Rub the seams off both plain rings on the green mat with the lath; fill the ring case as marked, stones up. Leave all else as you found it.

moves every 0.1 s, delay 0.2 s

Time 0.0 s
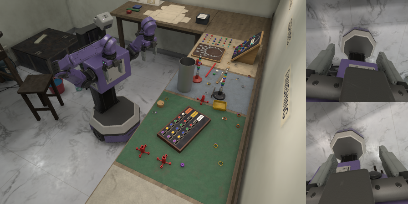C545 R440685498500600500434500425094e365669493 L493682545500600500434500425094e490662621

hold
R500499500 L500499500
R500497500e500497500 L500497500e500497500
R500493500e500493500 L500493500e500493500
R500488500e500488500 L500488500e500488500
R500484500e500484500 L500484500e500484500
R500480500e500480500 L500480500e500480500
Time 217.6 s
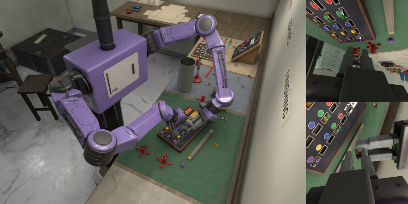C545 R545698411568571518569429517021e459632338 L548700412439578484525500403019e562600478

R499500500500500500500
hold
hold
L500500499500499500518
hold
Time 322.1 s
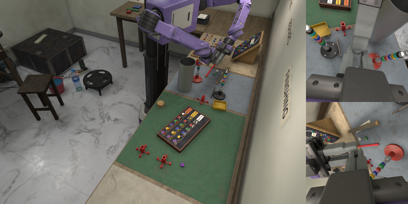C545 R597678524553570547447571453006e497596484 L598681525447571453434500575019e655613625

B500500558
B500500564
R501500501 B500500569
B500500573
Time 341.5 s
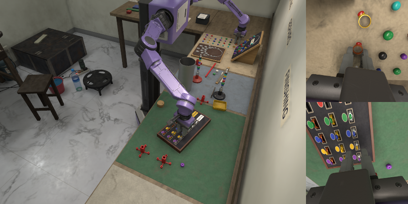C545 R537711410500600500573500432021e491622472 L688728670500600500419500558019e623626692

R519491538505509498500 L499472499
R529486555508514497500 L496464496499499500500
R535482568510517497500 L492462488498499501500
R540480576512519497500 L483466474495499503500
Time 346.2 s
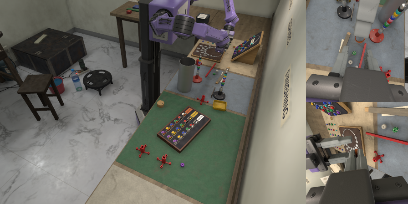C545 R614676556530571564471571436006e534599480 L619681565470571437409500542037e628611678

R460519439483485494500 L532519553516492499500
R455522432482482494500 L536520559518491499500
R452523429481481495500e441521488 L538522562519491499500
R452523428481480495500e439527491 L539522563519490498500e488497519
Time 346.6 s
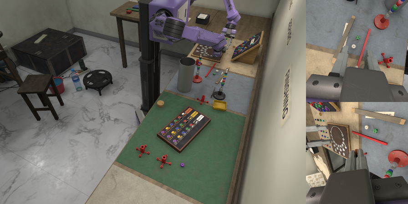C545 R605679541528577557483563424006e521601475 L627686578474579444407495537037e625611685

R452523428480479496500e440534495 L539522564519490497500e489499516
R452523428481479497500 L539522564519489497500e490500515
R451523428481478498500 L539521564519489496500e491501513
R451524427482478499500 L539521564519489496500
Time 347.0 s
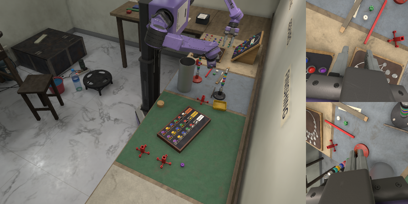C545 R589686517522586546505546411006e501610472 L640693599481589459404491525037e621610692

R452524427482477499500 L540521564519489495500
R452524427482477500500 L540521565518489495500
R451523426482477501500 L540520565518489494500
R450523426483477503500 L540520565517488494500e499502502
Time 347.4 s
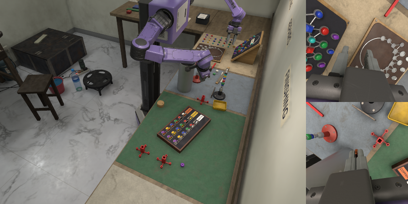C545 R573694493515593532529527408006e482629475 L653700619489596476401491511037e618610696

R450522426483477504500 L540520565517488493500e501503500
R451522427484477504500 L538519563517488493500e502502498
R453520429485478504500 L536518558516490493500e503501496
R459518439487481504500 L530516547513492493500e505503494
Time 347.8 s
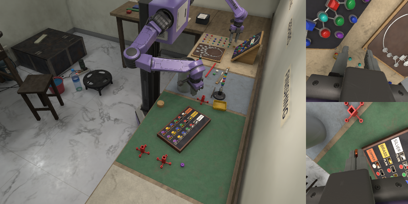C545 R557701470508598517552511415006e472644482 L666706640497600494400497496037e617611698

R468515452490485504500 L522515534509494495500
R478515468493490503500 L513517521506496497500
R488516481496494502500 L507520511503498498500
R495517491 L503521505
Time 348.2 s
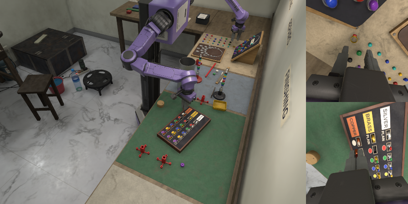C545 R543707449502600504570502428006e469650487 L676712657504600509401505486037e619612696

R498514497 L501516501
R499510499 L501510500
Re501504502
hold
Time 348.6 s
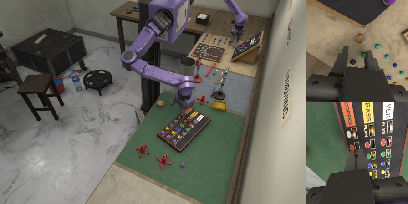C545 R540712445500600501574501432006e469651487 L678718660505599511401507485037e621613693

hold
hold
hold
R500501500 L500501500498501501492
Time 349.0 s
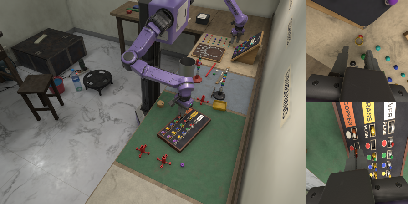C545 R540714444500600501573501432006e469652488 L678720660505599511401507485037e621614693

R500502500499500500500 L500502500496501502500
R501506500 L500505499492502504500
R501510500499501500500 L500509499490503505500
R501515500 L501514499492503504500
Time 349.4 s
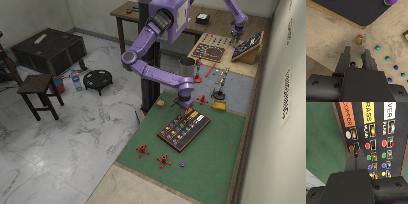C545 R540714444500600500573500432006e469652488 L678720660504600509401505485029e621614693

R500517500 L500519500
R500516500e501506502 L500519499
R500513499e502507502 L500516499
R500508500 L500510500
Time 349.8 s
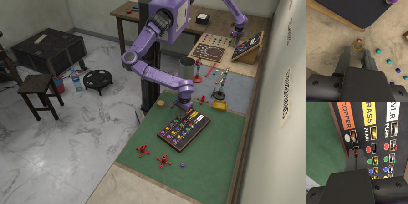C545 R541719445500600500573500432006e469652488 L678725659500600501401500488029e622618694

hold
L500502500
hold
R500501500 L500500500500500500470
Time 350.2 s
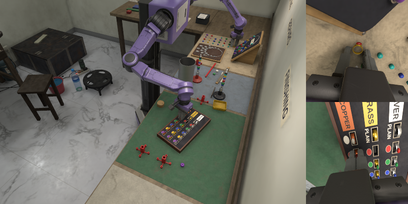C545 R540722444500600500573500431006e470654488 L678728659500600500401500488029e623619692

hold
hold
hold
hold
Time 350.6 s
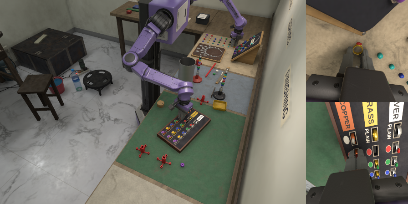C545 R540722444500600499573500431006e470654488 L678728659500600500401500488019e623619692

hold
R500501500500500500515 L500497500
R500500500 L500493500
R500495500 L500482499
R500489500 L499472498e490491513
R500478501 L497464494499501500500
R502470503501501499500 L492463487498502501500
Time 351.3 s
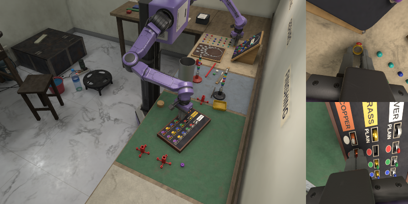C545 R541721444500600500573500431006e470654488 L678726659500600500401500488019e622618693

R507468510503504499500e498491497 L483467470495504503500
R514471519505509498500e501491495 L473473454493506504500
R523474531509514497500e504489492 L464477438490508505500
R530476541512519497500e506486490 L459480428488509505500
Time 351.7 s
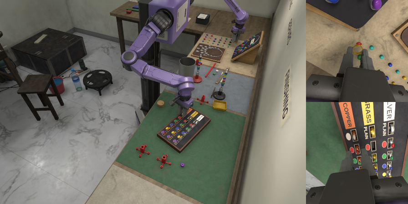C545 R541713446501600500572500430021e469651487 L676715655499600498401499490019e618615697

R535476548514522497500e509482487 L455481423487509505500
R538475552515524497500e510482487 L454481421486509504500
R539475554516524498500e512480486 L453481420486509504500
R539475555517524498500e514479486 L453481420486510504500
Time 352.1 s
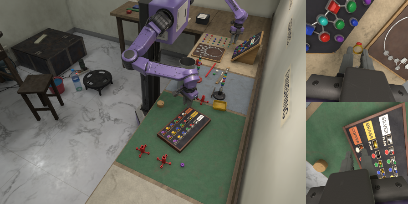C545 R550705457505599511558506418021e470647485 L663707633494599487400494500019e619612696

R539475554518524499500e516476485 L453480419486510504500
R539474554519524500500e518473485 L453480419485510504500
R539474554519523501500e522467484 L453480420485509503500
R539473554519523502500e524463485 L453480420484509503500
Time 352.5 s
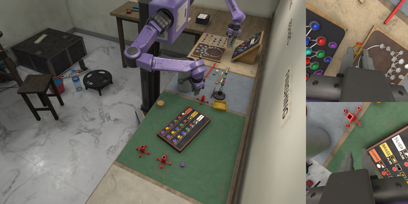C545 R563696475512596526534521408021e475640480 L648701607487596473401490512019e623609689

R539474554519522503500e528458486 L453480420484509502500
R539473554520522504500e531454489 L453480420484509502500
R539473553520521505500e535453491 L453479419484508502500
R539473552520521505500 L453480419484508502500
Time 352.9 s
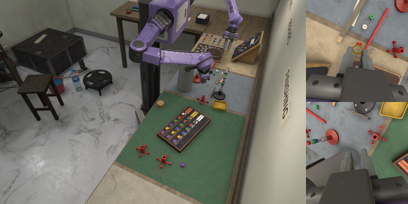C545 R576688493519589541509540409021e482628474 L632695581481590460403490524019e628607677

R538474552520520506500 L453479420484508501500
R537475549520519506500 L454480421484508501500e505507445
R531480542517515506500 L457481427485507501500e502509449
R525487534513512504500 L463483436487505501500e499509453
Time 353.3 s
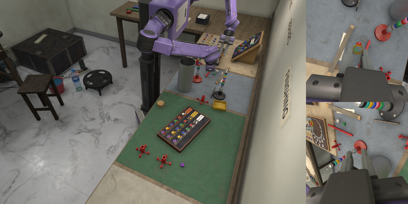C545 R589679510525580555485559421021e494613472 L617688555475581448406493535019e631607660

R518497525508507502500 L473486452490504500500e498506466
R513505520 L482491469493502500500
R509510515502502500500 L490495484
R506511513 L496498493
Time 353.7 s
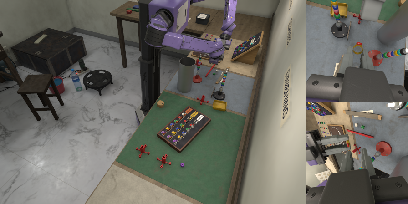C545 R598674522529572563471569434021e504607472 L604682533470573439409498542019e632609644

R504508508
hold
R501502501
R500501500500500500480
